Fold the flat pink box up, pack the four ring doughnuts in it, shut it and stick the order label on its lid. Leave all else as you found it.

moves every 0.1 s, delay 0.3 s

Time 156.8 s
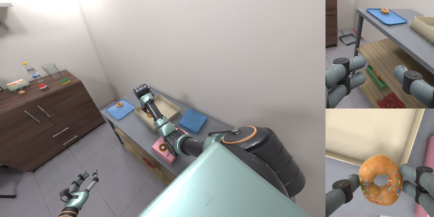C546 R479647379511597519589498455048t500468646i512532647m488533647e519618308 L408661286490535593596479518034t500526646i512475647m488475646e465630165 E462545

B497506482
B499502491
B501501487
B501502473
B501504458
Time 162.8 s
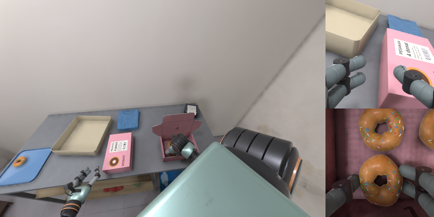C544 R521685330497598522597498523047t500469646i512531646m488533646e582628263 L408662294490535593596479518034t500526646i512475647m488475646e465632179 E462545

Rt500499500i500501500m500501500
Rt500498500i500502500m500502500
Rt500497500i500503500m500504500
Rt500496500i500504500m500505500
Rt500494500i500505500m500506500
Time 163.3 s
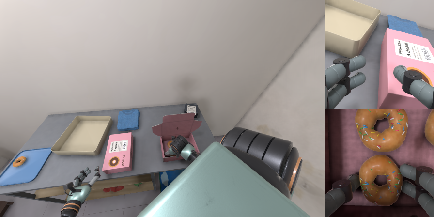C544 R521688330496598522597498523049t500467646i512532647m488533646e581628262 L408662294490535593596479518034t500526646i512475647m488475646e465632179 E462545

Rm500502500
hold
hold
hold
hold
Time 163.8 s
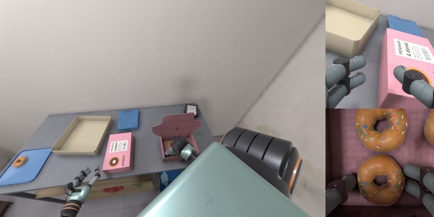C544 R521688330496597522597499523061t500461646i512538647m488539646e581628262 L408662294490535593596479518034t500526646i512475647m488475646e465632179 E462545

hold
R502502501
R503504501
R503504502
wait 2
R502501501m500501501
R502492501
R502480501
R503468501
R504460501
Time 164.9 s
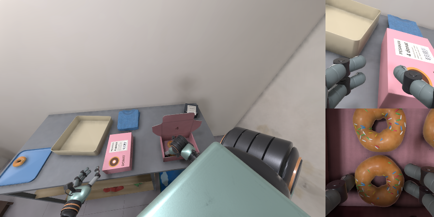C544 R521688330497598522597498523061t500461646i512538647m488538646e581628263 L408662294490535593596479518034t500526646i512475647m488475646e465632179 E462545

R505454502
R505454503
R505459504
R503466505501501500500
R494480509502505500500
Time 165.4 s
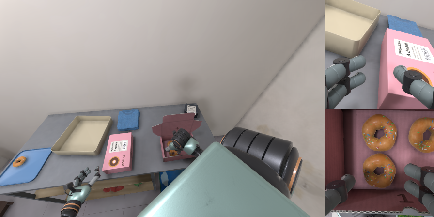C544 R522671330496597522597499523061t500461646i512538647m488539647e587626269 L408662294490535593596479518034t500526646i512475647m488475646e465632179 E462545

R482493514504510500500
R480499513504511500500
R490500507502506499500
hold
hold
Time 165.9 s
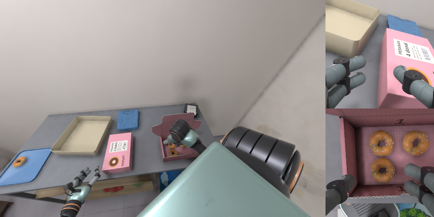C544 R517656333498597525599498515061t500461646i512538647m488539647e578630274 L408662294490535593596479518034t500526646i512475647m488475646e464632179 E462545

hold
R505502504
hold
B500500506
B500499517
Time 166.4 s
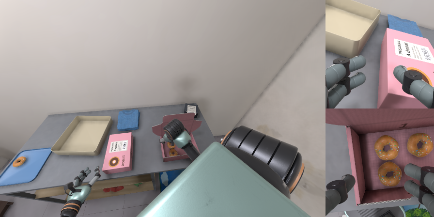C544 R514656334501596526599497510061t500461646i512538647m488539647e568633270 L408662294490535593596479518034t500526646i512475647m488475646e465632179 E462545

B499497531
B499496544
B498495556
B498493566
B497491576
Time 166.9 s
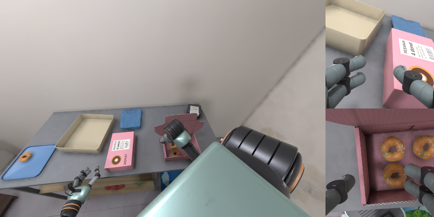C544 R514656334501596526599497510061t500461646i512538647m488539647e569633270 L409662294490535593596479518034t500526646i512475647m488475646e465632179 E462545

B498491578
B498493578
R503500497 B498494578
B499495575
R503502503 B500495570
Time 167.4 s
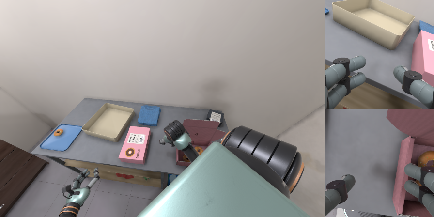C545 R514656330500596526599497510061t500461646i512538647m488539647e566633260 L408662289490535593596479518034t500526646i512475647m488475646e464632171 E462545

B500495563
R502500500 B499495552
B499495541
R502497492 B499497530
R501498492500500501500 B499499516
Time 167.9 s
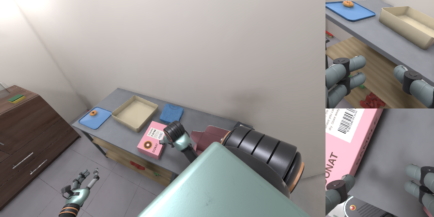C545 R514656329500596526599497510061t500461646i512538647m488539647e565633257 L408662289490535593596479518034t500526646i512475647m488475646e463631169 E462545

R500501497 B501499510
B504495517
B507488533
B510482550
B513479562
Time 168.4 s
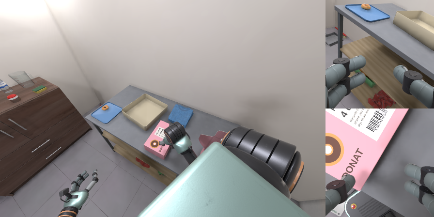C546 R513655326500596526599498510061t500461646i512538647m488539647e563633253 L408661286490535593596479518034t500526646i512475647m488475646e463630166 E462545

B515477569
B515476573
B515476571
B513479562
B511483552
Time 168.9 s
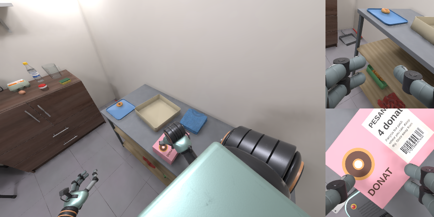C546 R513655326499597526599498510061t500461646i512538647m488539647e562633253 L408661286490535593596479518034t500526646i512475647m488475646e462630165 E462545

B507488537
B504494521
B504498506
B511501500
B524500499
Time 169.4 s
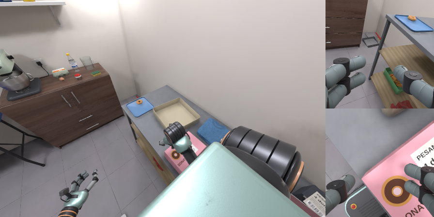C546 R513656326500597526599498510061t500461646i512538647m488539647e563633252 L408661286490535593596479518034t500526646i512475647m488475646e462630164 E462545

B537500500
B548500500
B556500500
B562500500
B567500501
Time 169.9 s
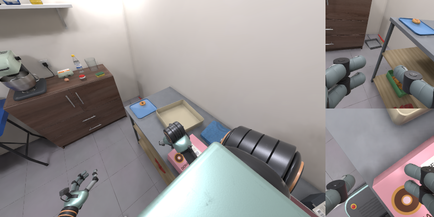C545 R513655327499596527599498510061t500461646i512538647m488539647e561633255 L407661287490535593596479518034t500526646i512475647m488475646e461631168 E462545

B568501501
B568501500
B565501500
B560500500
B552500501
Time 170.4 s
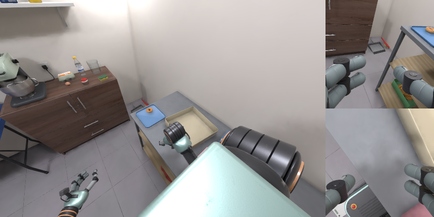C546 R513655326499597526599498510061t500461646i512538647m488539647e563633253 L408661286490535593596479518034t500526646i512475647m488475646e462630165 E462545

B545500500
B534500500
B524500500
hold
hold
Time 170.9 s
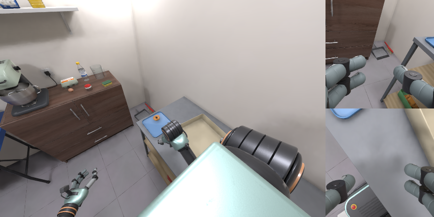C545 R510656330500597526599498510061t500461646i512538647m488539647e557633260 L404661290490535593596479518034t500526646i512475647m488475646e457631173 E462545

hold
hold
hold
hold
hold
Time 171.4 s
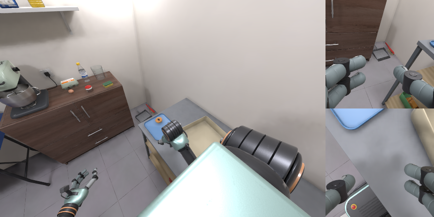C545 R510655330499596526599498510061t500461646i512538647m488539647e556633261 L404661291490535593596479518034t500526646i512475647m488475646e457631173 E462545

hold
hold
hold
hold
R490508520501499499500t500495500i500506500m500505500
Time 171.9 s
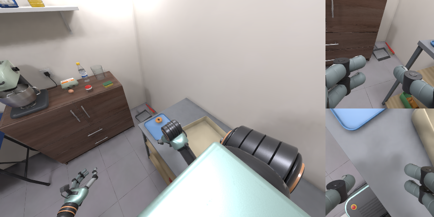C545 R510656331500597526599498510061t500461646i512538647m488539647e556633260 L404662291490535593596479518034t500526646i512475647m488475646e457631173 E462545

R481516541502498499500
R476519553502497499500
R478518553501498499500i500502500
R481516554501499499500
R483515555501499499500
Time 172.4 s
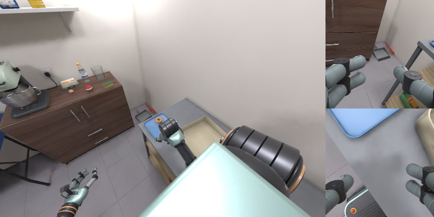C545 R506659339500596527599497511068t500457646i512542647m488542647e553634268 L404661291490535593596479518034t500526646i512475647m488475646e457631174 E462545

R485513555501500499500
R487512557500501500500
R490510557499502501500
R492508558498503501500
R494506557497504502500
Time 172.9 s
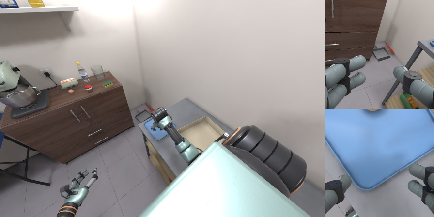C545 R496668367502596528599494513071t500456646i512544647m488543647e543632291 L404662291490535593596479518034t500526646i512475647m488475646e457631173 E462545

R496504553497505504500
R498501536498504503500
hold
R500499500
hold
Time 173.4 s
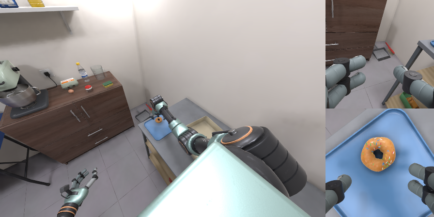C545 R491673396501597523600497507071t500456646i512544647m488543647e533619315 L404662290490535593596479518034t500526646i512475647m488475646e457631172 E462545

hold
R500509500
R501521501501500501500
R501529501
R501529501
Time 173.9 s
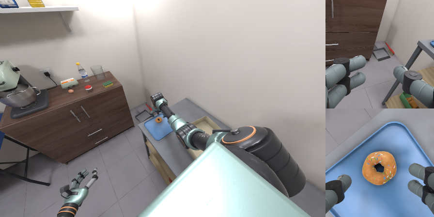C545 R491673400501597522600498506071t500456646i512544647m488543647e532617319 L404661290490535593596479518034t500526646i512475647m488475646e457631173 E462545

R500522500
R500515500
R500507499
hold
hold
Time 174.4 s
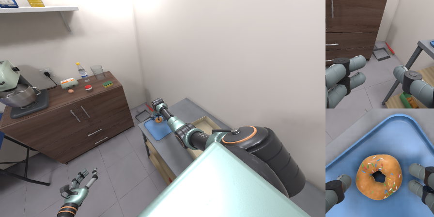C545 R491686401500597523600499506071t500456646i512544647m488543647e530616319 L404661290490535593596479518034t500526646i512475647m488475646e457631172 E462545

Rt500502500i500498500m500498500
Rt500510500i500489500m500489500
Rt500512500i500488500m500488500
Rt500512500i500488500m500488500
Rt500501499i500499500m500499500
Rt500503499i500497499m500499500
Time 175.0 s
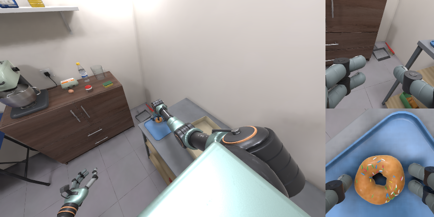C545 R491687401500597523600499506067t500458646i512541647m488543647e529616319 L404662290490535593596479518034t500526646i512475647m488475646e457631173 E462545

Rt500505499i500496499
Rt500506499i500495499m500497500
hold
Rt500505499i500494499m500496499
hold
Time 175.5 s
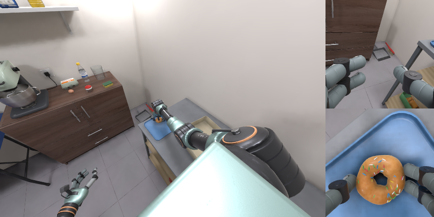C545 R491687401500597523600499506056t500464646i512536647m488537647e529616319 L404662290490535593596479518034t500526646i512475647m488475646e457631173 E462545

R501499499
R501492499
R501482499
R500470500
R500464498
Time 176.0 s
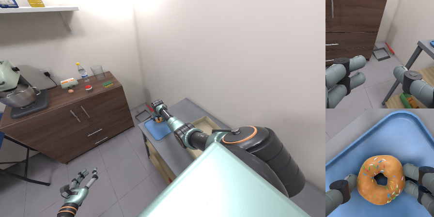C545 R491687401500597523600499506054t500465645i512535646m488536646e529616319 L404662290490535593596479518034t500526646i512475647m488475646e457631173 E462545

R502473482501496499500
R506489461502491498500
R509498447502489498500
R511497442502489498500
R512495440501489499500
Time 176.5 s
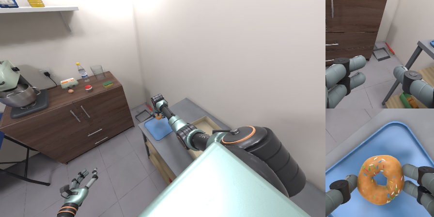C545 R492675398500597524600498508053t500465645i512535646m488535646e533619316 L405662290490535593596479518034t500526646i512475647m488475646e457631172 E462545

R513494440500489499500
R514491441499490499500
R515489441499491500500
R515487443498492501500
R516485443498493501500
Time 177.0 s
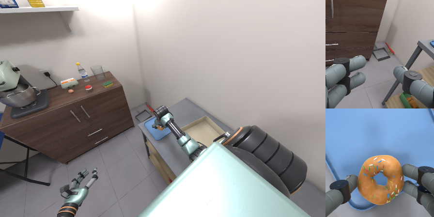C545 R497673370497596527596495527052t500466645i512534646m488535646e548631294 L404661291490535593596479518034t500526646i512475647m488475646e457631173 E462545

R517482443497493501500
R517480445497493501500
R513483457498495501500
R507491477t500505500i500495500m500498501
hold
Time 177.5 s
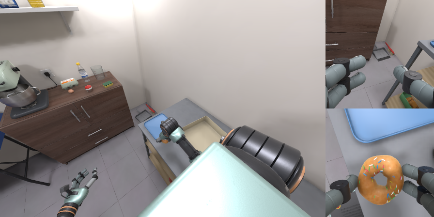C545 R505666340493597524591497541052t500466645i512534646m488535646e562633272 L404662291490535593596479518034t500526646i512475647m488475646e457631173 E462545

hold
R500500501499500500500t500505499i500494499m500496500
hold
hold
hold
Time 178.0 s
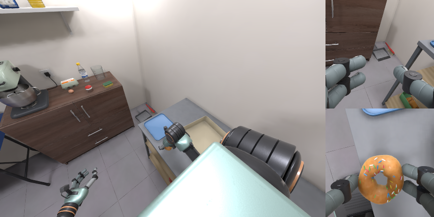C545 R509662329491597522589498545051t500466646i512534647m488535647e567631263 L404662291490535593596479518034t500526646i512475647m488475646e457631173 E462545

hold
hold
R499498499
hold
R499498499
hold
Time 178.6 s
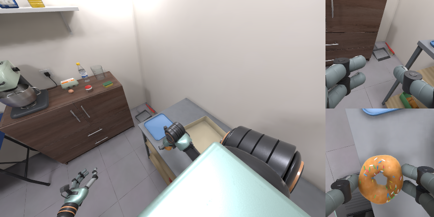C545 R509662329491597521589499545050t500467645i512533646m488534647e567631264 L404662291490535593596479518034t500526646i512475647m488475646e457631173 E462545

R500499499
hold
B496500500
B487500500
B475500499
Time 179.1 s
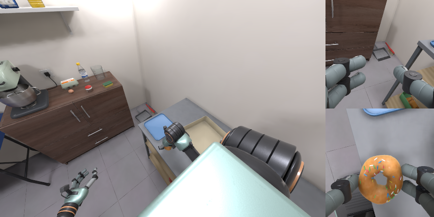C545 R508662329491597521589499545050t500467645i512533646m488534647e566632263 L404662291490535593596479518034t500526646i512475647m488475646e457631173 E462545

B463499499
B451499499
B443499499
B436499499
B432499499
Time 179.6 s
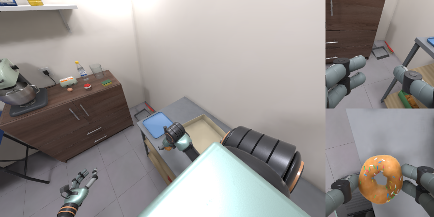C545 R509662328491597521589499545050t500467645i512533646m488534647e567631261 L405662290490535593596479518034t500526646i512475647m488475646e459631171 E462545

B430499499
B431499498
B432499498
B437499499
B447499499
